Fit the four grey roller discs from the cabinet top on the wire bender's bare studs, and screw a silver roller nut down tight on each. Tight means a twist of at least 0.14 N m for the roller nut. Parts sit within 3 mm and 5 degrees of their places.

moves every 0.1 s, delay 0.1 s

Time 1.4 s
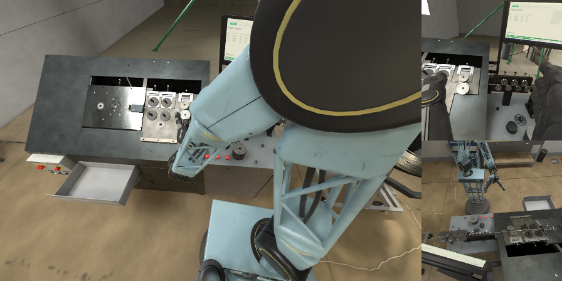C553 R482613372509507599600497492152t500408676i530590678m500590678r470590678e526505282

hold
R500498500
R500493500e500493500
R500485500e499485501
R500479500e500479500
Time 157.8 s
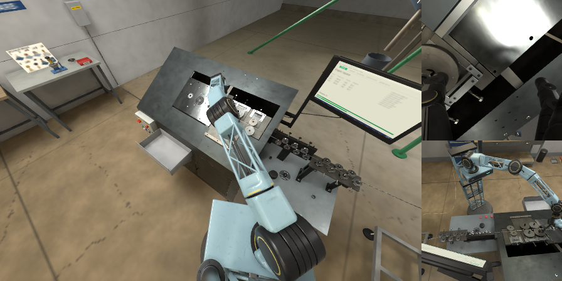C553 R530683522527578557476448582152t500411677i530625657m500591678r470624657e514603370

R494515473t500494498
R477516483t500494498
R470510501t500496498
R473502517
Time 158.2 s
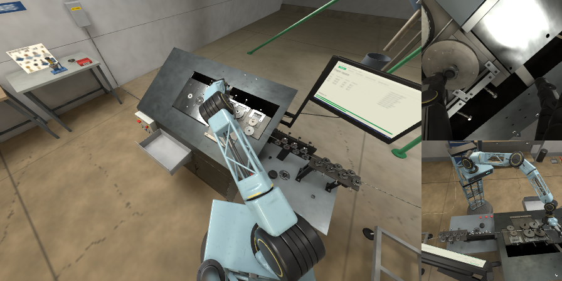C553 R530688513526577558475448581152t500406675i530625657m500591678r470624657e505595365

R487493527t500502501
R507487527t500503502
R524485515t500504502
R533488501t500504502
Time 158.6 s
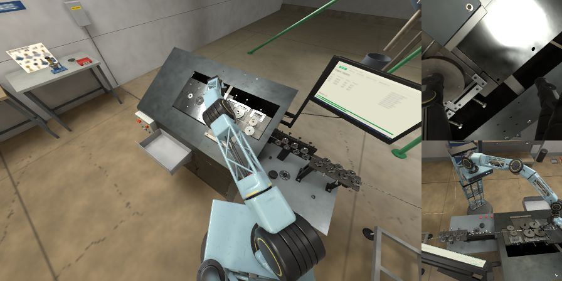C553 R523686521527578557476448582152t500404674i530625657m500591678r470624657e511607369

R530497484
R516508473
R494515473t500495498
R477516482t500495498
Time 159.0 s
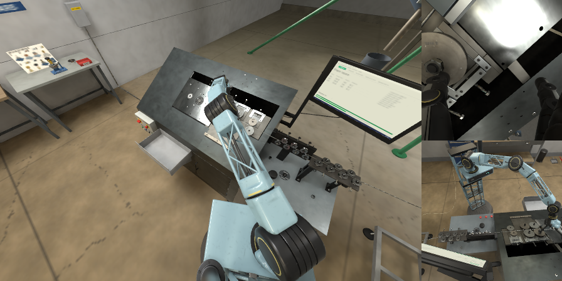C553 R533685518526577558475448582152t500412678i530625657m500591678r470624657e510597368

R470510501t500496498
R471502517
R486493527
R505486527t500504502
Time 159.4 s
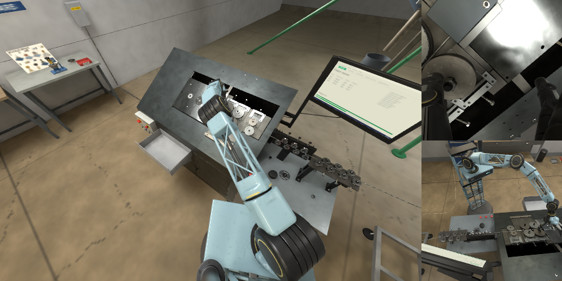C553 R524689516526578557475448582152t500403674i530625657m500591678r470624657e506601366

R524486515
R533489500t500503501
R529497484e492471493
R515507474t500497499e480469486
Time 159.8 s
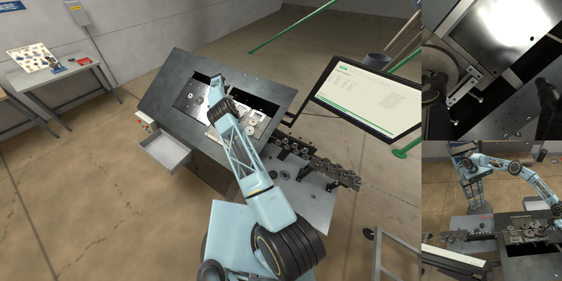C553 R530684523527578557476448582152t500411677i530625657m500591678r470624657e514604370

R496514474t500494498e476480486
R480516480t500493498
R481512489t500495498
R490504497
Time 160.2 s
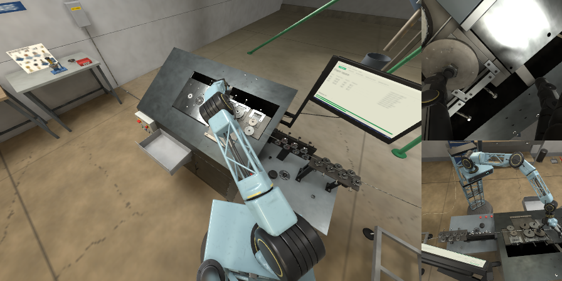C553 R531689513526577558475448581152t500406676i530625657m500591678r470624657e505595365

Rt500501500
Rt500502501
R499500501
R489500509
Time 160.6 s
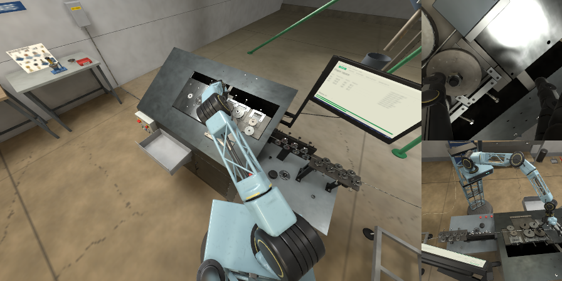C553 R528690512526578557475448582152t500406675i530625657m500591678r470624657e503596364

R481499519t500501500
R489493526
R504487528t500504501
R522486516t500503501
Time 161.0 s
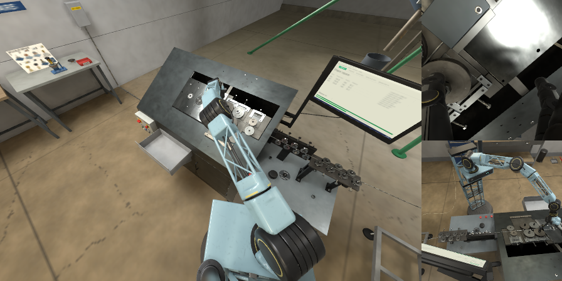C553 R523688519527578557476448582152t500406675i530625657m500591678r470624657e508605368

R532489501
R528496485
R515506475t500496499
R497512475
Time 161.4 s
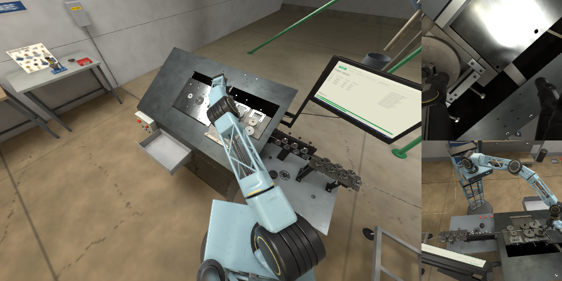C553 R533685521526578557476448582152t500411677i530625657m500591678r470624657e513602370

R481517480t500495498
R471512496
R469504514
R483495525
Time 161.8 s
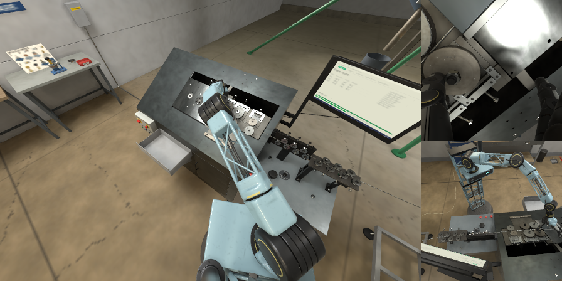C553 R527690514526578557475448582152t500404674i530625657m500591678r470624657e505598366

R503487528t500504502
R521485518t500503501
R532488503t500503501
R530496487e494472493
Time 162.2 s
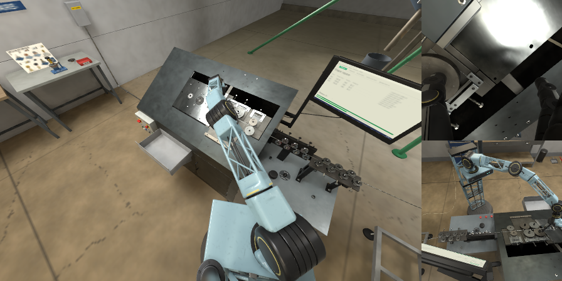C553 R526686523527578557476448582152t500408676i530625657m500591678r470624657e514608370

R518504475e480467486
R499513472t500495498
R482516478t500494498
R472513494t500494498
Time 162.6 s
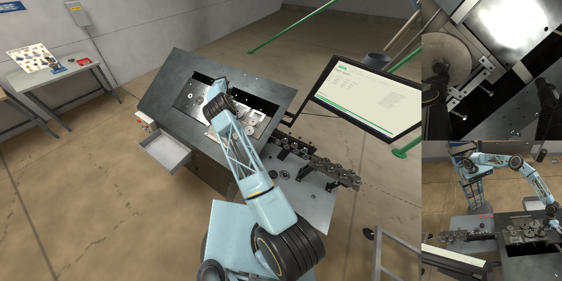C553 R534686516526577558475448581152t500411677i530625657m500591678r470624657e509596367

R469505513t500498499
R481496524
R499487528t500504502
R519485519t500504502
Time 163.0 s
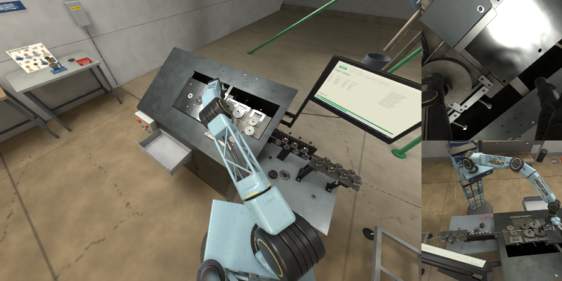C553 R523689519527578557475448582152t500403674i530625657m500591678r470624657e507605368

R532487505t500504501
R532494488t500501500
R519504475
R500512473t500497499
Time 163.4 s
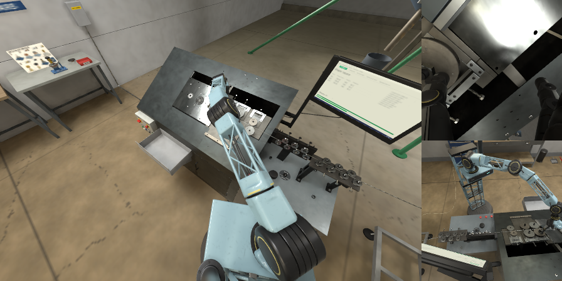C553 R532684522526578557476448582152t500411677i530625657m500591678r470624657e513603370

R483516478t500496499
R473513493t500496498
R469505511
R479496523
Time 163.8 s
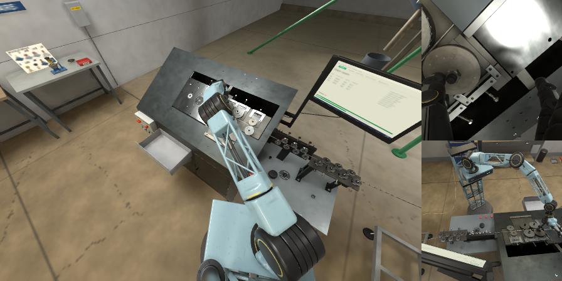C553 R528689514526577558475448582152t500404675i530625657m500591678r470624657e505597366

R497488529t500504502
R518485520t500504502
R531487506
R532494490t500501501e496475494
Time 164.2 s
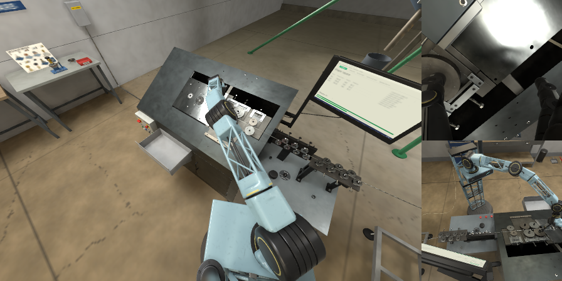C553 R525686523527578557476448582152t500408676i530625657m500591678r470624657e513608370

R520503476
R509508475t500496498
R502505486t500494497
Rt500494497
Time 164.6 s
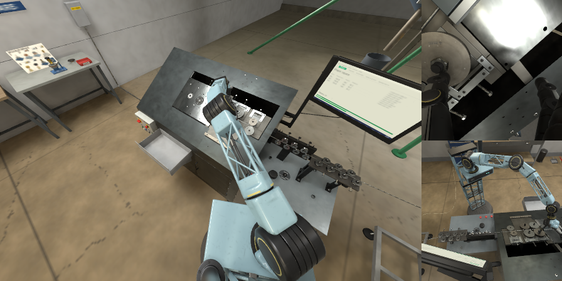C553 R535686517526577558475448581152t500412678i530625657m500591678r470624657e509597367

Rt500495498
Rt500498500
Rt500501501
R500501499t500502501
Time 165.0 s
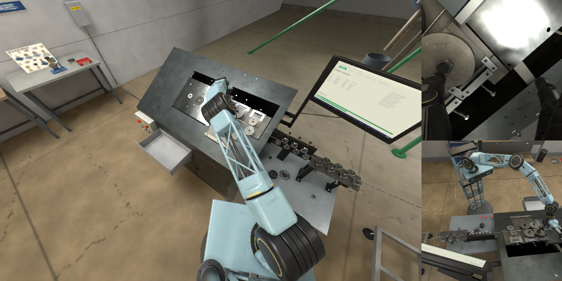C553 R535686516526578557475448582152t500405675i530625657m500591678r470624657e509597367

R494505496
R487508493
R482507495
R481506500
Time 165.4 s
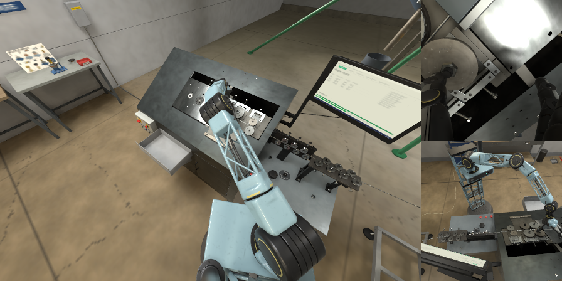C553 R532688514526578557475448582152t500406676i530625657m500591678r470624657e506597366

R483503507t500503501
R485500512
R490496515t500506502
R497493517
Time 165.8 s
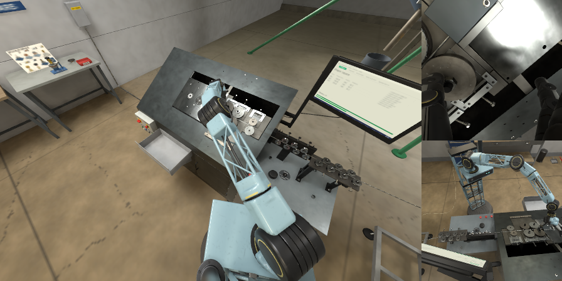C553 R525690516527578557475449582152t500403674i530625657m500591678r470624657e505602366

R505491516t500506503
R511491513t500505502
R517491508
R520491504
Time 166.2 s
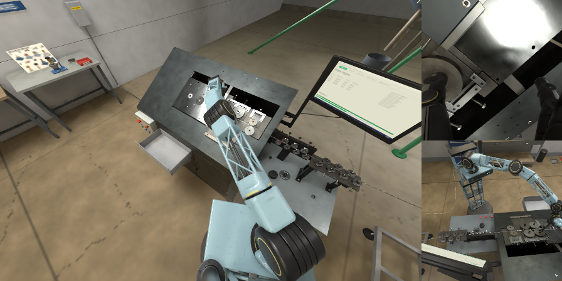C553 R525687522526578557477448582152t500410677i530625657m500591678r470624657e512608370

R517491502t500498499
R510491503t500496499
R503494502t500496499
R501498501t500497499
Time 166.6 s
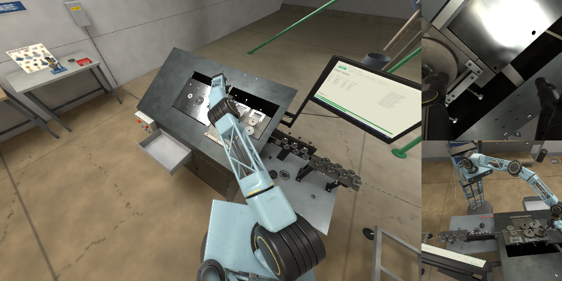C553 R531683524526578557476448582152t500410677i530625657m500591678r470624657e515606371

hold
hold
R499493498t500501500m500498500
R497486495t500505500m500495500
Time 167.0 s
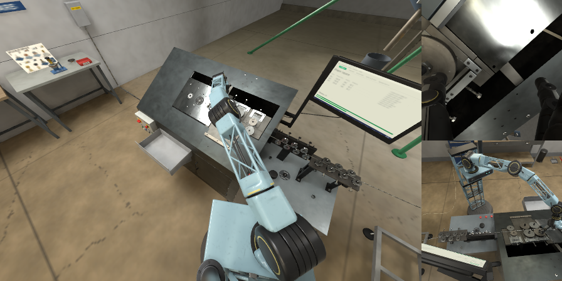C553 R531683524526578557475448582152t500408676i530625657m500590678r470624657e516606371

R494483492t500508500m500492500
R494487489499499499500t500510500m500491500
R497497487496494496500t500510499m500490499
R500505485494489493500t500509499m500490499
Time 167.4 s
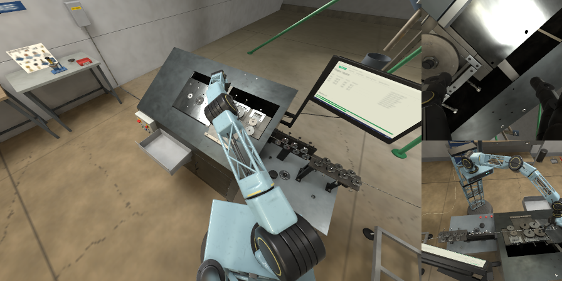C553 R529677520526578557473449582139t500417677i530625657m500580679r470624657e512599368

R502510484492487492500t500507499m500490499
R502510484492487492500t500506500m500490500
R502510484492486492500t500506500m500489500
R502509484492486491500t500507500m500489500
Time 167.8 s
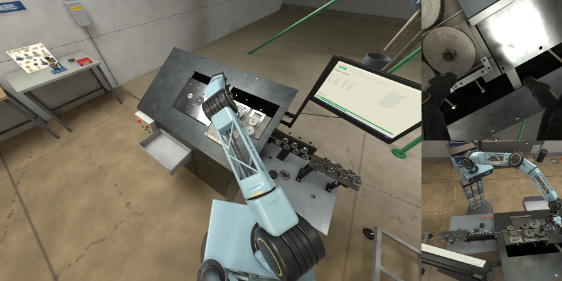C553 R529681513525580554451462579118t500426676i530625657m500567678r470624657e510592366

R502510484491487491500t500508500m500489500
R502510485491487492500t500508500m500489500e498495497
R502510485492486492500t500509500m500489501e498493497
R502510483492486492500t500509500m500488500e500491497
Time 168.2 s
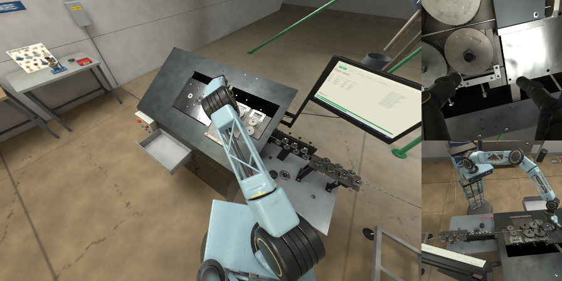C553 R530685507525583549431479569096t500435676i530625657m500553678r470624657e509588364

R501509484492487491500t500509500m500488500e501492498
R501509485492487491500t500509500m500488500e500493498
R502510484492487492500t500509500m500489500e499494498
R502510485492487493500t500509500m500489500
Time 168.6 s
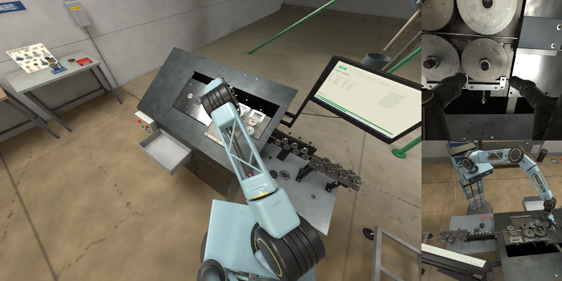C553 R531690500526585545416497554071t500444676i530625657m500539678r470624657e509584363

R502508492495492495500t500510500m500495500
R502506499t500511500m500495500
R502506502t500512500m500497500
R503506503t500512500m500497500
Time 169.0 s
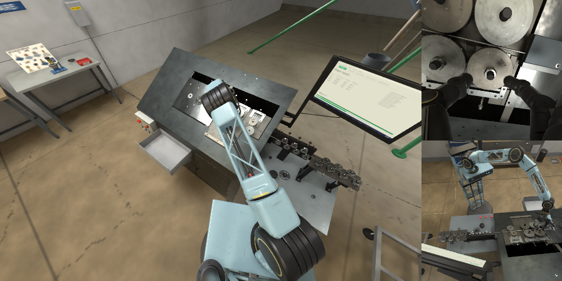C553 R532693497527586543411505546052t500456676i530625657m500531678r470624657e509583363

Rt500512500
Rt500505499i500498501m500491498r500498502
Ri500500499m500499500r500501500
Rt500503499i500501499m500501500
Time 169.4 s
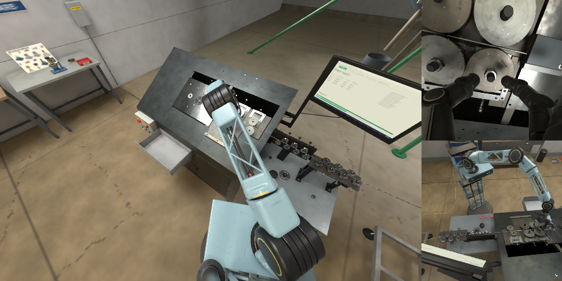C553 R532695498527586543411505546035t500467676i530623658m500525677r470624657e510585364

R500500500500502501500t500503500m500504501
R501502501503510505500
R502504502507518509500
R502505502509523511500
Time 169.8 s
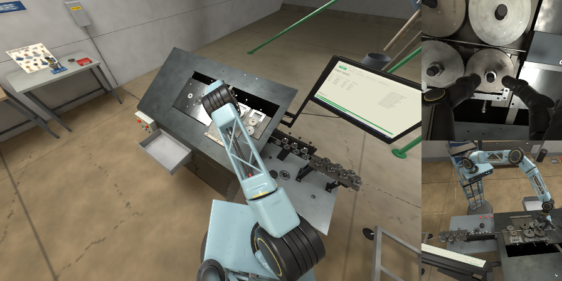C553 R532695498527586543417499555036t500469676i530625656m500528678r470625656e509586364

R502505502508522510500
R502506502505513506500
R503507503502504502500
R503505503
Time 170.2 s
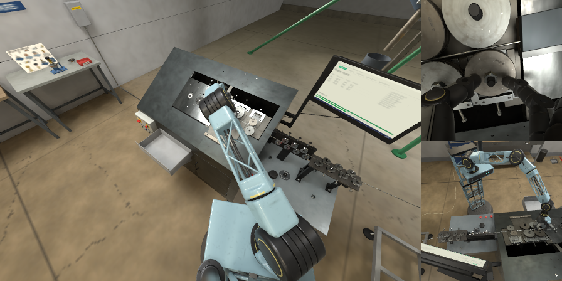C553 R533698499528586544434484574036t500469676i530625656m500528678r470625656e507589364

R502504502
hold
hold
R500500500t500503500m500496500
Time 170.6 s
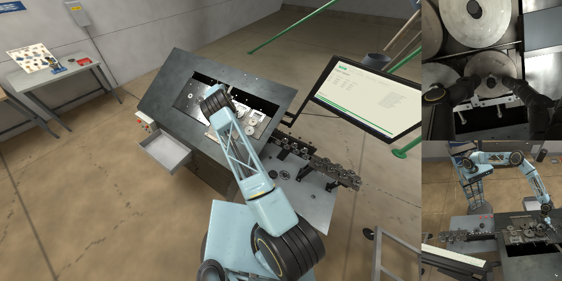C553 R534699500528586544434484573036t500469676i530625656m500528678r470625656e508591365

R500499499t500506500m500493500
Rt500510500m500490500
Rt500511500m500489500
Rt500503499i500499501m500495498r500499501
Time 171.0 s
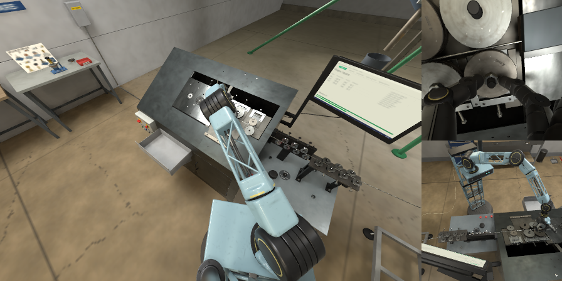C553 R534699499528585544434484573022t500476676i530625656m500521678r470625656e507591365

Rt500509496i500494505m500485493r500495504
Rt500516493i500493506m500474487r500493506
Rt500519492i500492506m500470486r500493506
R501501501t500520492i500492506r500492506
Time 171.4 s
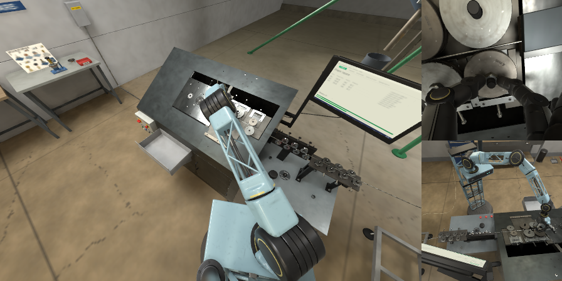C553 R534699499528586544434484573018t500477675i530619661m500518677r470620661e507591364

R501503501501503501500i500492506r500492506
R501503501506516508500i500492505r500492506
R501503501511530514500i500492505r500492505
R501503501513537517500i500492505r500492505
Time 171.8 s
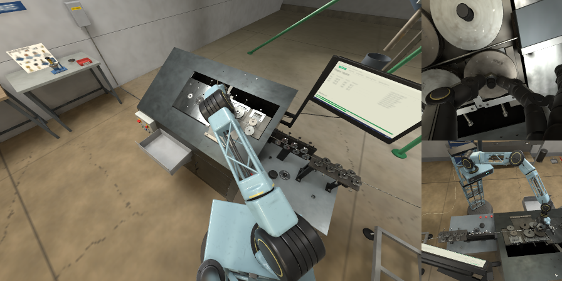C553 R534699500528585544448475582017t500478675i530609668m500518677r470611668e506592365

R501502501514539518500i500492505r500493504e483517496
R501503501515539518500i500492505r500492504
R501502501514537518500i500492504
R501502501511531515500r500494503
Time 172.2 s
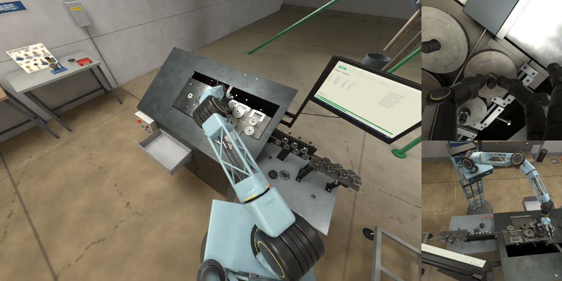C553 R534699500531584544509451587017t500478675i530600674m500518677r470601673e500598363

R501503501508523511500r500495502
R501503500505513505500
Ri500498501r500497501
hold
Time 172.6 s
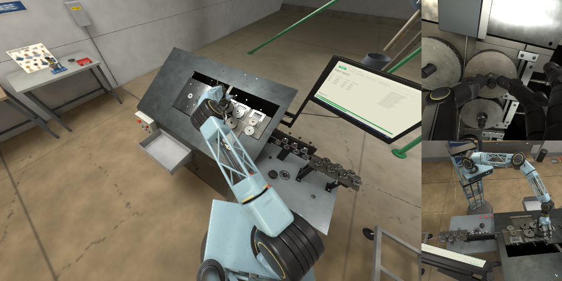C553 R534699500532584544538446575018t500478675i530596676m500519677r470595676e497601362

R502503500500501501500
hold
R501502500t500515495m500477491
R501501500t500505498m500492497
R500500499t500499500m500499500
R500499499m500501500
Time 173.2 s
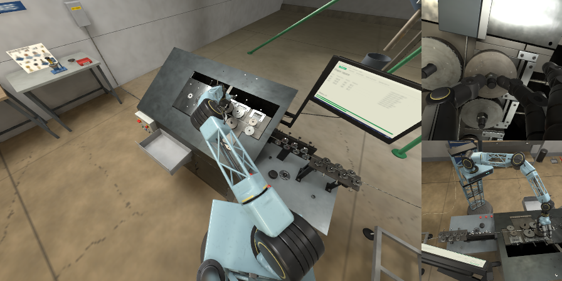C553 R534699500532584544538446575018t500477675i530594676m500519678r470594676e497601362

R500498499t500499500
R500498498t500499500m500500499
R500497498t500497500m500502500
R498492496t500494500i500510495m500507500r500510495
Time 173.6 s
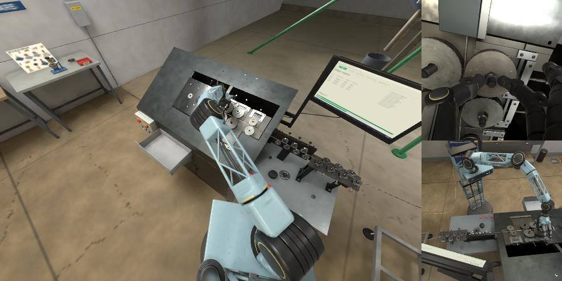C553 R533698499532584544539446575022t500476675i530594676m500521678r470594676e496600362

R496487494i500518490m500507500r500517491
R493481491i500523486r500517491
R493480490r500516489
R495487494i500512491r500514490
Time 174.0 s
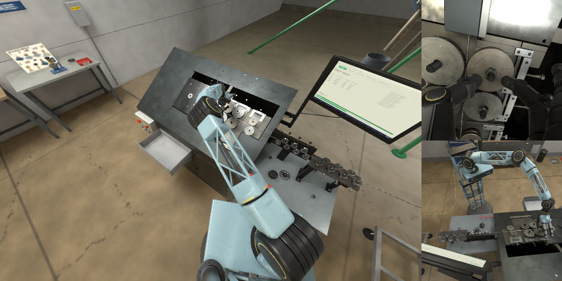C553 R532693497532584544539446575034t500470675i530611668m500527678r470609669e494595359

Ri500507494r500511491
hold
Ri500502498
Rt500499501i500504496m500501501
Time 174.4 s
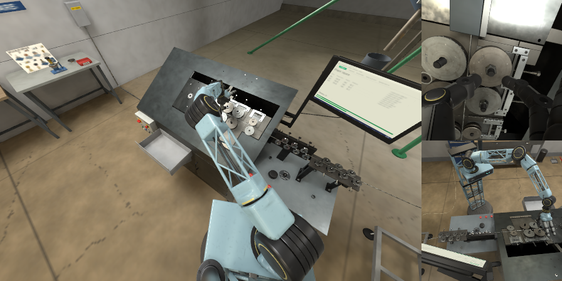C553 R531690495532584544539446575035t500470675i530622660m500528678r470623658e493593357

Rt500490504m500509503
Rt500471507m500529506
Rt500451503m500546503
Rt500450498m500546498
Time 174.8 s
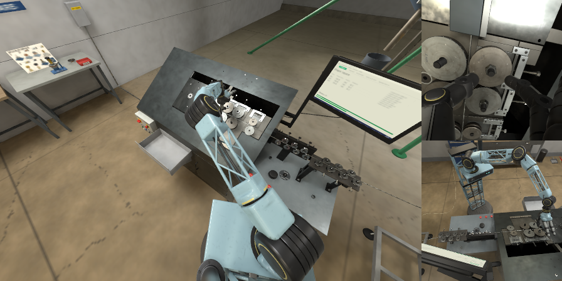C553 R531690495532584544539446575056t500460680i530622660m500539682r470624657e493593358

Rt500462494m500535494
Rt500481494
Rt500491496
hold
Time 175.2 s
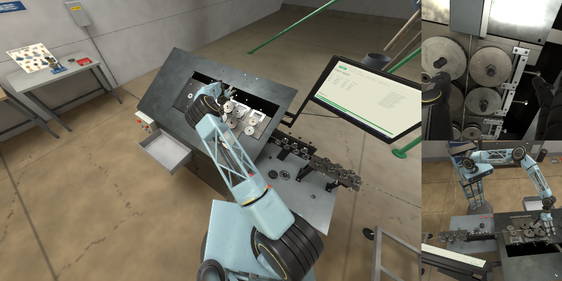C553 R531690495532584544539446575152t500411678i530622660m500588679r470624657e493593358

R500498498t500499499i500503497m500499500
R500488492500499500500t500504500m500495500
R502479483500498499500t500507500m500492500e490476486
R511480469499495497500t500510500m500490500e488466480
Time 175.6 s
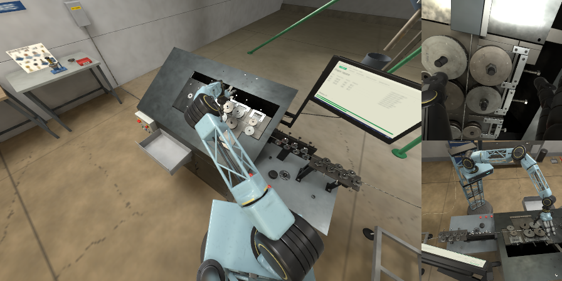C553 R531688494532584544538446575152t500410676i530621660m500588678r470624657e492590356

R522489459498492494500t500510499m500490499
R529498455497489492500t500509499m500490499
R533504454497489492500t500507499m500490499
R534508454497489492500t500506500m500490500
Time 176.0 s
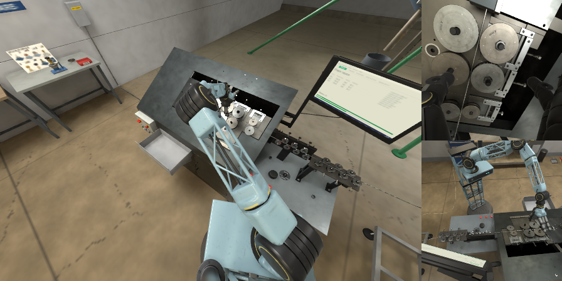C553 R539683479533582547525445580129t500422676i530621661m500574678r470624657e489573347

R534510455497489491500t500506500m500489500
R535511455496489491500t500507500m500489501
R534512456496489491500t500508500m500489501
R535513457497489491500t500508500m500489500
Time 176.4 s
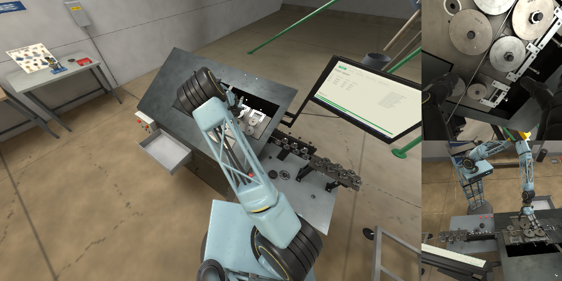C553 R554687459535579550503446584109t500429676i530621661m500561678r470624657e495558342

R535514456497489491500t500509500m500489500
R534514456496489491500t500509499m500489495
R534513457496490491500t500509499m500489490
R535513457496490492500t500509500m500489486
